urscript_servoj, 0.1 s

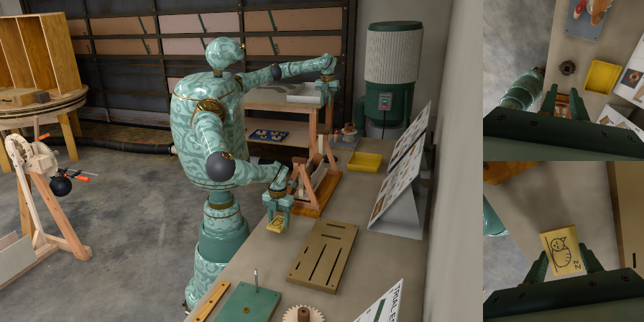R joints 68 71 -101 125 83 -79 17, 308 -314 50, 0 0 -100, 91 -40 1, 57. L joints 96 60 -80 83 134 -127 -38, 499 410 306, 0 0 -100, 96 -28 0, 24. Torso joints 406. Base. Camera 437 -1552 872, -19 89 -41, 98 17 -7
servoj([1.1798, 1.2406, -1.7545, 2.1821, 1.4448, -1.3827, 0.3018]) # right
rq_move(123) # right
servoj([1.6674, 1.0394, -1.3883, 1.4553, 2.3417, -2.2164, -0.6569]) # left
rq_move(200) # left
set_torso([0.406])
set_base([0.000, 0.000, 0.0000])

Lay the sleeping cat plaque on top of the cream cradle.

servoj([1.2700, 1.1422, -1.7070, 2.1193, 1.6007, -1.4916, 0.3245]) # right
rq_move(146) # right
set_base([0.000, 0.000, 0.0001])
